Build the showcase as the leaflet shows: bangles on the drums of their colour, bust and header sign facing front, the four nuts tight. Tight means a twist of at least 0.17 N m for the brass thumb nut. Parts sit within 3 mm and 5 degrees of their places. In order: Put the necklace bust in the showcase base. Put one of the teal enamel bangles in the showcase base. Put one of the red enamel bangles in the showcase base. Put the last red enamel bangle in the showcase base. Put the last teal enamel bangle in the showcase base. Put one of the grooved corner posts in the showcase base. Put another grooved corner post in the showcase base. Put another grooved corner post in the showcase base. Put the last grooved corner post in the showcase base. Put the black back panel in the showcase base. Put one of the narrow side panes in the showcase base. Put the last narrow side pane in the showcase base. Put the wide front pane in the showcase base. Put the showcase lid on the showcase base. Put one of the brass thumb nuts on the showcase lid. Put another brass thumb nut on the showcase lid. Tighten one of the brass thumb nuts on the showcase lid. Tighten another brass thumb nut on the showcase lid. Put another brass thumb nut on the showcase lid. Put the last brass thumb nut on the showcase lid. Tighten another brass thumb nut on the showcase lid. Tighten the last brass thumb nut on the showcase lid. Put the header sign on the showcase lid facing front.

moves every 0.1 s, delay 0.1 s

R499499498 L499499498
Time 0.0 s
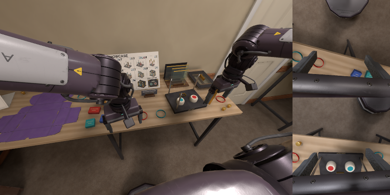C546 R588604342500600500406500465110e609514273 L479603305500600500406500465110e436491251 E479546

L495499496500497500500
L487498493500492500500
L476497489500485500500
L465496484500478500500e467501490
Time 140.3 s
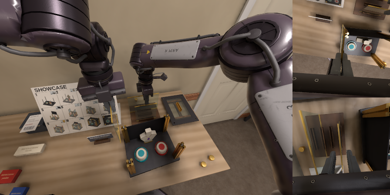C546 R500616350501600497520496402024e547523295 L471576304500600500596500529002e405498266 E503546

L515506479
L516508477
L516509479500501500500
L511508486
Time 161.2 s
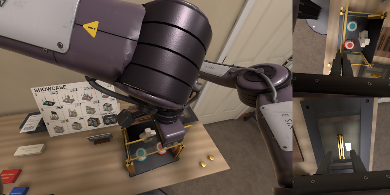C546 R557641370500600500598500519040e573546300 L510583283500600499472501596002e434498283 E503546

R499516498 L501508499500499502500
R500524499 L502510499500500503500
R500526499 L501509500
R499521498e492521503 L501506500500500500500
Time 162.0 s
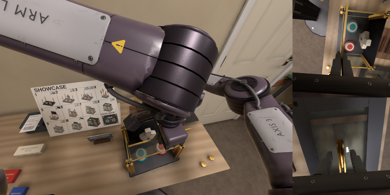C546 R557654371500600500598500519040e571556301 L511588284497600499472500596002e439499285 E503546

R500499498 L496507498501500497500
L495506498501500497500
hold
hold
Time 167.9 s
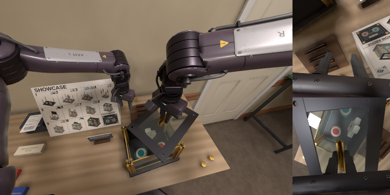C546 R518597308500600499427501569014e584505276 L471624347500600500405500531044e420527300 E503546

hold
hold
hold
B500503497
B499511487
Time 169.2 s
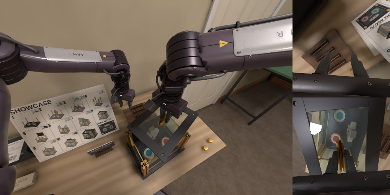C546 R519597309500600499428501569014e584505277 L471624348500600500405500531044e420527300 E503546

B501552436
B500545444
B499537454
B499527466
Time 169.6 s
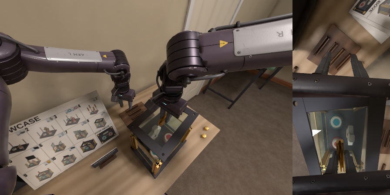C546 R519597309500600499428501569014e584505277 L471624348500600499405500531044e421527300 E503546

B500516480
hold
hold
hold
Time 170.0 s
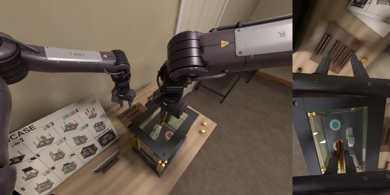C546 R519597309500600499428501569014e585505276 L472624347500600500405500531044e421527300 E503546

hold
hold
hold
hold
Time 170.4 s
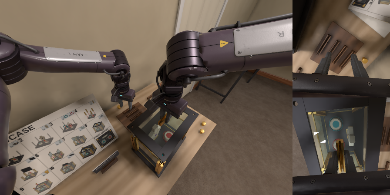C546 R518597309500600499428501569014e583505277 L471624347500600500405500531044e419527300 E503546

hold
hold
R501508499 L494505507500497500500
R501518498500499500500 L486512517500494500500
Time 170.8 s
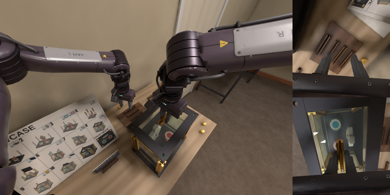C546 R518597309500600499428501569014e584505276 L471624347500600500405500531044e420527300 E503546

R500522499 L478521528500491500500
R500520500 L472527536501489500500e506531512
R501514499 L468531539501488500500e511534513
R500507498 L469530538501488500500e516534512
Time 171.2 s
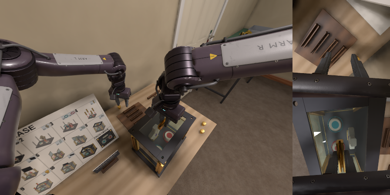C546 R519606309500600499427501568014e583509280 L462633359500600499402500519044e421535303 E503546

R500504497 L477524530501490500500e518531510
R501503498 L484520519501493500500e518528507
L491513510501496500500e515518504
L496508504501498500500
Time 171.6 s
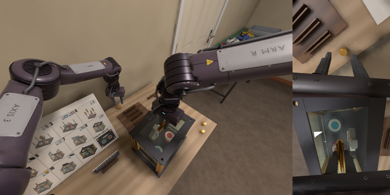C546 R519609308500600499427501568014e583510281 L452644373500600499400500504044e427547307 E503546

hold
hold
hold
hold
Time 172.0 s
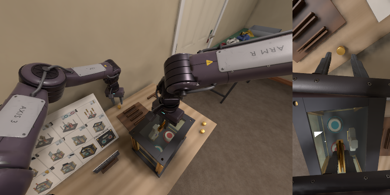C546 R519609308500600499427501568014e583510281 L450647375500600500400500502044e428549307 E503546

R501503498 L500508499500495500500
R501507498501500500500 L501517499500492500500
R501509498 L501522498500494500500
R501508498 L500522499
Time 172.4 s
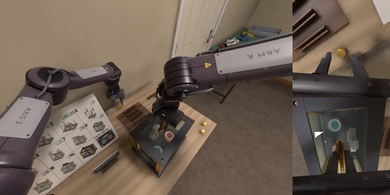C546 R519612308500600500427500568014e583511282 L451652375500600500400500495044e429552308 E503546

R500506498 L500517498
R500505499 L500509497
L500503498
L500500498
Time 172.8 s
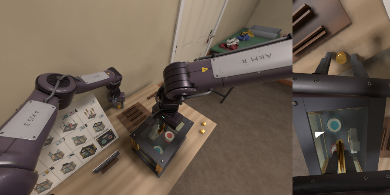C546 R519615308500600500427500568014e582512284 L450658375500600500400500493044e431558308 E503546

R500499498
L500498498500500500470
L500499498
hold
hold
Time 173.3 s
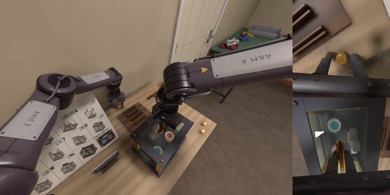C546 R519615308500600500427500568014e582513284 L451659375500600500400500494030e431558308 E503546

hold
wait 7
R500500499500499500514
hold
R501500499500500500500 L500499497
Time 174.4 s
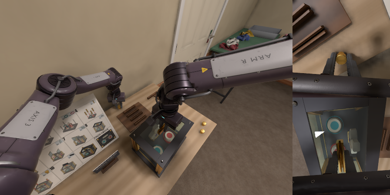C546 R519615308500600500427500568014e582513284 L451659375500600500400500494023e431558308 E503546

hold
hold
hold
R500493499 L501493495
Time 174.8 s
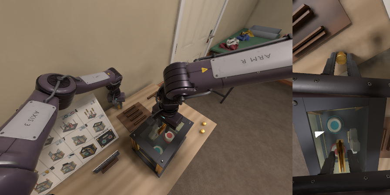C546 R519615308500600500427500568028e582513284 L451659375500600500400500494023e431558308 E503546

R501482499 L503484491500502500500
R505473505500504500500 L508472483500505500500
R513467515500509500500 L513463473500508500500
R520471522500512500516 L517457466500509500500
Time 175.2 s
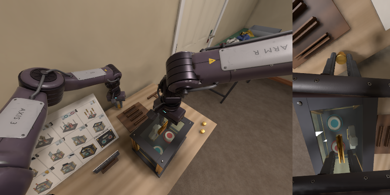C546 R521607310500600500430500571028e584510281 L453650370500600500400500499023e426553307 E503546

R522482525500513500500 L518456462499510500500
R519492522500512500500e502498498 L519456461499511501500
R514497516500509500500 L520456461499512500500e490472490
R510499511501506500500 L520457459499512500500e494467488
